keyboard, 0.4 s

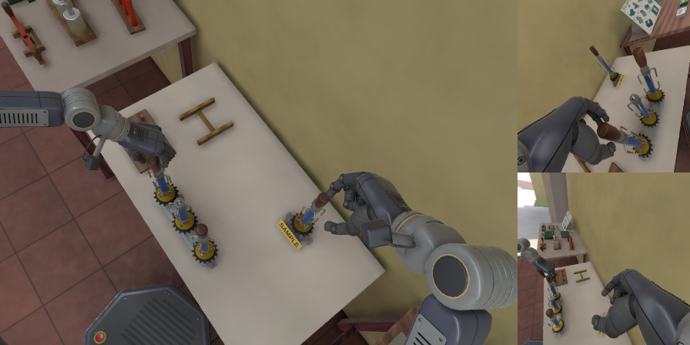R 175 555 174, -43 90 5, 12 0 99, 24, tips 15 20 124, 15 74 125, 7 43 74, -10 40 66, -22 39 60. L -180 889 392, -1 100 0, -100 -1 1, 37, tips 15 -21 124, 24 -73 126, 6 -73 125, -10 -40 66, -21 -39 59. Base. Camera 1946, 9 92 38, 99 -10 0

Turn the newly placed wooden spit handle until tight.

L> d1 s1 q28 x1
